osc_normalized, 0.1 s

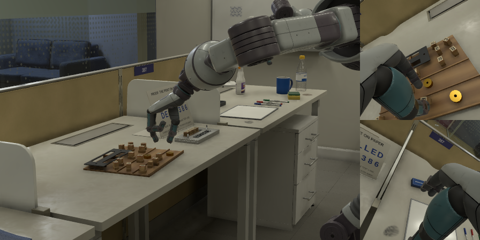R 647 -248 288, 0 0 -100, 100 0 0, 119, tips 21 -14 152, 30 130 154, 6 130 155. L 602 483 85, 0 1 -100, -92 -40 -1, 15, tips 21 -34 153, 23 -83 155, 8 -54 93. Base. Camera -602 2032 555, 58 -79 -20, -81 -59 0

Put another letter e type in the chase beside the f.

[0.000, 0.000, 0.000, 0.000, 0.000, 0.000, -1.00, 0.000, 0.000, 0.000, 0.000, 0.000, 0.000, 0.000, 0.000, 0.000, -0.056, 0.167, -0.002, -0.001, 0.004, 0.008, 0.75, 0.000, 0.000, 0.000, 0.000, 0.000, 0.000, 0.000, 0.000, 0.000, 0.000, 0.000, 0.000]
